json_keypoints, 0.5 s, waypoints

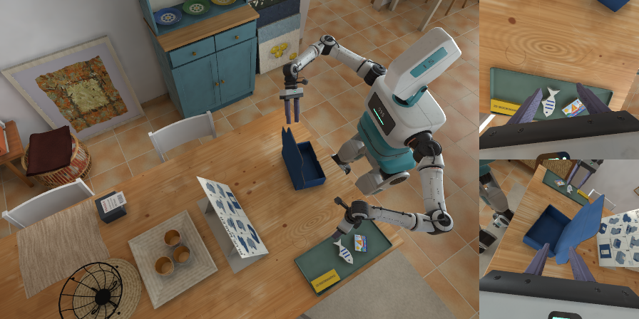R 508 -155 235, 7 70 -71, 88 29 37, 50. L 445 415 112, 0 -1 -100, -80 -60 1, 89. Base. Camera 976 694 1429, -10 -49 -86, -97 22 -1
{"right": {"points": [499.3, -238.6, 320.4, 477.0, -164.6, 222.1, 539.0, -144.6, 248.1]}, "left": {"points": [445.6, 416.3, 232.1, 401.8, 382.7, 112.4, 489.2, 448.0, 111.8]}, "base": [0.0, 0.0, 0.000]}

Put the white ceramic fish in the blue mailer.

{"right": {"points": [566.7, -250.5, 331.4, 529.5, -144.7, 276.3, 599.5, -144.1, 274.6]}, "left": {"points": [436.9, 507.8, 189.4, 384.0, 494.7, 69.4, 489.8, 521.0, 69.4]}, "base": [-0.1, -0.1, 0.000]}
